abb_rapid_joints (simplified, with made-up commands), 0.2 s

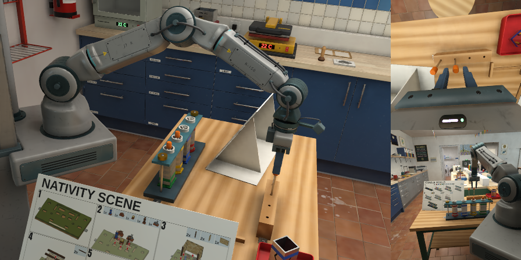R joints 34 57 -27 64 25 64 -10, 505 -483 160, 0 0 -100, -77 -64 0, 34. Torso joints 575. Base. Camera -243 -1072 714, 54 71 -45, 82 -57 8
MoveAbsJ [34.0,56.8,-26.8,64.3,25.0,64.1,-10.3], v10, fine, tool0;
g_MoveTo 34.4;
Set_torso [575.1];
Set_base [0.0,0.0,0.0];

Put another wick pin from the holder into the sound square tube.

MoveAbsJ [34.2,57.8,-26.3,64.6,25.2,62.7,-10.6], v80, fine, tool0;
